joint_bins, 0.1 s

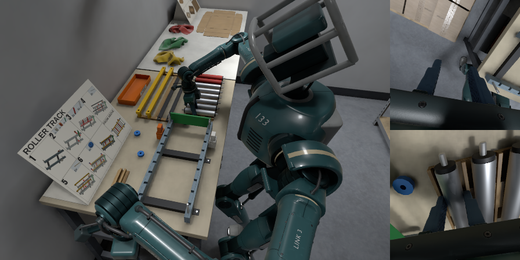R joints 63 86 -81 115 -92 83 40, 304 -402 34, -20 4 -98, -20 -98 0, 29. L joints 110 64 -97 99 100 -99 35, 448 344 231, 0 0 -100, 0 -100 0, 45. Torso joints 383. Base. Camera 311 565 843, -1 -71 -70, -100 1 0

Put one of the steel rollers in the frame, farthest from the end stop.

133 130 134 131 134 138 130 43 128 128 128 128 128 128 128 104 128 128 128 128
